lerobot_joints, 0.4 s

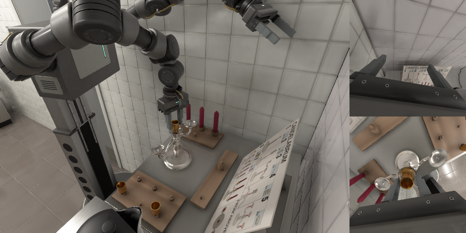R joints 112 7 -126 99 -54 17 34, 521 -98 1063, 0 0 -100, -57 -82 0, 42. L joints 116 -22 132 31 47 3 47, 845 4 1371, 75 -40 -53, -46 -89 2, 110. Torso joints 854. Camera 742 -690 1507, -29 79 -54, 95 31 -5
{"right_j1.pos": 112.3, "right_j2.pos": 7.4, "right_j3.pos": -126.2, "right_j4.pos": 98.8, "right_j5.pos": -54.4, "right_j6.pos": 17.2, "right_j7.pos": 34.0, "right_grip.pos": 38, "left_j1.pos": 115.9, "left_j2.pos": -22.0, "left_j3.pos": 132.1, "left_j4.pos": 30.5, "left_j5.pos": 47.4, "left_j6.pos": 2.7, "left_j7.pos": 46.6, "left_grip.pos": 100, "t1.pos": 854.2}

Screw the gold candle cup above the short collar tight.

{"right_j1.pos": 113.4, "right_j2.pos": 6.7, "right_j3.pos": -128.2, "right_j4.pos": 99.1, "right_j5.pos": -52.2, "right_j6.pos": 17.8, "right_j7.pos": -21.3, "right_grip.pos": 38, "left_j1.pos": 115.9, "left_j2.pos": -22.0, "left_j3.pos": 132.1, "left_j4.pos": 30.5, "left_j5.pos": 47.4, "left_j6.pos": 2.7, "left_j7.pos": 46.6, "left_grip.pos": 100, "t1.pos": 854.0}
